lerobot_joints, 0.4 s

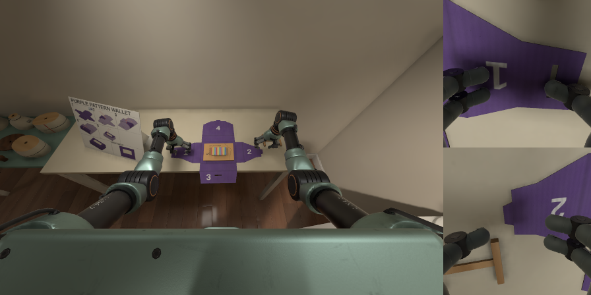R joints 34 5 56 15 -90 -94, 589 -241 52, 0 19 -98, -1 98 19, 54, tips 0 -36 134, 12 35 135, -12 35 135. L joints 33 3 49 10 -82 -92, 586 238 10, 1 -13 -99, -1 99 -13, 55, tips 0 37 134, 12 -35 135, -12 -35 135. Torso joints 797. Base. Head 0 57. Camera 125 0 765, 54 0 -84, 0 -100 0
{"right_j1.pos": 33.6, "right_j2.pos": 5.2, "right_j3.pos": 55.6, "right_j4.pos": 15.3, "right_j5.pos": -89.6, "right_j6.pos": -93.8, "right_grip.pos": 43, "right_thumb_x.pos": 0.0, "right_thumb_y.pos": -36.3, "right_thumb_z.pos": 133.6, "right_index_x.pos": 11.5, "right_index_y.pos": 35.0, "right_index_z.pos": 134.9, "right_middle_x.pos": -11.5, "right_middle_y.pos": 34.9, "right_middle_z.pos": 134.8, "left_j1.pos": 33.4, "left_j2.pos": 3.2, "left_j3.pos": 48.9, "left_j4.pos": 10.3, "left_j5.pos": -81.8, "left_j6.pos": -92.4, "left_grip.pos": 43, "left_thumb_x.pos": 0.0, "left_thumb_y.pos": 36.6, "left_thumb_z.pos": 134.2, "left_index_x.pos": 11.5, "left_index_y.pos": -35.1, "left_index_z.pos": 134.7, "left_middle_x.pos": -11.5, "left_middle_y.pos": -35.1, "left_middle_z.pos": 134.7, "t1.pos": 797.3, "forward.pos": 0.0, "left.pos": 0.0, "turn_left.pos": 0.0, "pan.pos": -0.1, "tilt.pos": 56.9}

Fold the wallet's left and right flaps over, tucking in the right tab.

{"right_j1.pos": 33.6, "right_j2.pos": 5.2, "right_j3.pos": 55.5, "right_j4.pos": 15.3, "right_j5.pos": -89.6, "right_j6.pos": -93.8, "right_grip.pos": 43, "right_thumb_x.pos": 0.0, "right_thumb_y.pos": -36.3, "right_thumb_z.pos": 133.6, "right_index_x.pos": 11.5, "right_index_y.pos": 35.2, "right_index_z.pos": 134.8, "right_middle_x.pos": -11.5, "right_middle_y.pos": 35.1, "right_middle_z.pos": 134.8, "left_j1.pos": 33.9, "left_j2.pos": 2.6, "left_j3.pos": 48.3, "left_j4.pos": 10.2, "left_j5.pos": -82.1, "left_j6.pos": -92.0, "left_grip.pos": 43, "left_thumb_x.pos": 0.0, "left_thumb_y.pos": 35.4, "left_thumb_z.pos": 134.6, "left_index_x.pos": 11.5, "left_index_y.pos": -34.7, "left_index_z.pos": 134.9, "left_middle_x.pos": -11.5, "left_middle_y.pos": -34.7, "left_middle_z.pos": 134.9, "t1.pos": 797.2, "forward.pos": -0.1, "left.pos": 0.1, "turn_left.pos": 0.0, "pan.pos": -0.1, "tilt.pos": 56.9}
